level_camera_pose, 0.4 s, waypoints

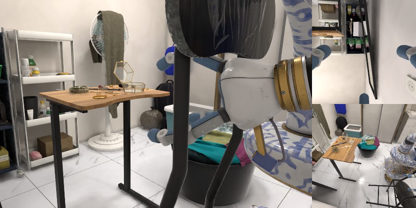R 30 76 350, -77 28 57, -63 -47 -62, 111, tips 0 -63 146, 54 32 147, -55 32 147. Base. Camera 875, 0 21 98, 100 -2 0
R508519337423528557437453438111t500500500i500500500m500500500 B500500500

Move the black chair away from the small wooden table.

R507524338424534555435453440110t500499500
